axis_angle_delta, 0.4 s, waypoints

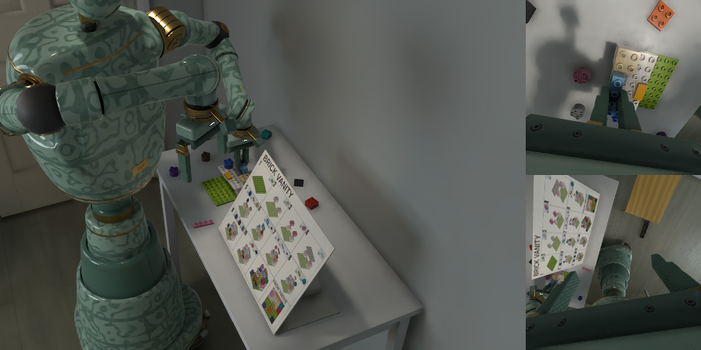R 465 -103 512, 0 0 -100, 0 -100 0, 110. L 217 367 93, -1 0 -100, -47 -88 0, 14. Base. Camera 1122 -869 1302, -43 64 -63, 83 56 2

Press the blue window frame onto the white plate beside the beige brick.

left position: -0.1 -0.1 -1.1; rotation: 0.93 -0.34 -0.11 0.1; gripper: 0.0
base: 0.0 0.0 0.0
